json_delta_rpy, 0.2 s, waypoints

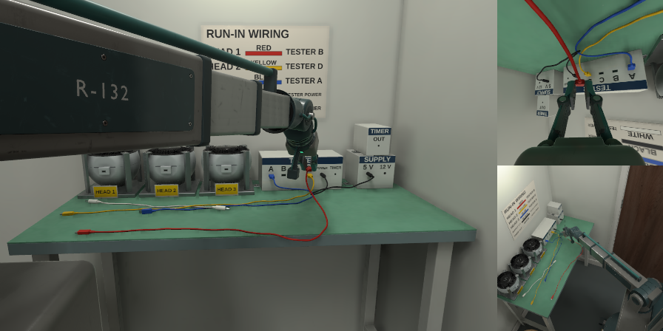R 808 -437 115, 68 -33 -66, 44 90 -1, 15. Base. Camera -69 -225 313, 97 -5 -22, -5 -100 -1

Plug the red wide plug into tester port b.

{"arm": {"position": {"x": 32.1, "y": 33.8, "z": -6.8}, "rotation": {"roll": 0.0, "pitch": 0.0, "yaw": 13.0}, "grip": 0.00}, "base": {"forward": 0.2, "left": 0.0, "turn_left": 0.0}}
